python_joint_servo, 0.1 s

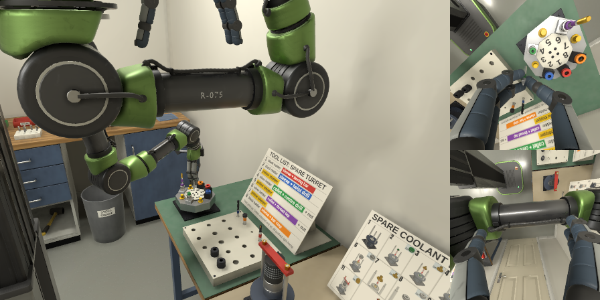R joints 1 79 130 0 111 0, 258 -222 1616, 0 0 -100, 100 0 0, 126, tips 0 -75 146, 12 74 147, -12 74 147. L joints 23 3 102 -16 -72 -154, 488 424 1010, -4 -4 -100, 65 76 -5, 0, tips 0 6 145, 12 -9 147, -12 -5 145. Torso joints 812. Base. Camera 85 -691 1639, 41 82 -39, 90 -44 0
right.servo_j([0.009, 1.383, 2.260, 0.006, 1.942, -0.005])
right.gripper.move(0.126)
right.move_thumb(0.000, -0.075, 0.146)
right.move_index(0.012, 0.074, 0.147)
right.move_middle(-0.012, 0.074, 0.147)
left.servo_j([0.405, 0.059, 1.784, -0.283, -1.258, -2.684])
left.gripper.move(0.000)
left.move_thumb(0.000, 0.006, 0.145)
left.move_index(0.012, -0.009, 0.147)
left.move_middle(-0.012, -0.005, 0.145)
torso.move(0.812)
base.move(0.000, 0.000, 0.000)

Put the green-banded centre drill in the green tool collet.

right.servo_j([0.010, 1.382, 2.260, 0.007, 1.943, -0.005])
left.servo_j([0.485, 0.059, 1.735, -0.252, -1.198, -2.733])
left.move_thumb(0.000, 0.004, 0.144)
left.move_index(0.012, -0.004, 0.145)
